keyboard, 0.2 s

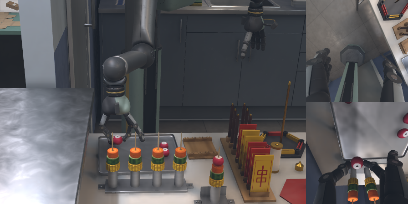R -102 742 1377, 4 99 -14, 99 -2 14, 26, tips 0 -22 145, 23 84 143, 0 22 147, -23 81 144. L 415 575 1839, 0 100 0, -57 0 -82, 126, tips 0 76 145, 23 -74 147, 0 -74 147, -23 -74 147. Base. Camera 855, 1 41 91, 100 -2 0

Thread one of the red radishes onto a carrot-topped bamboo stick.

R> d12 r41 s34 q9 l1 x14
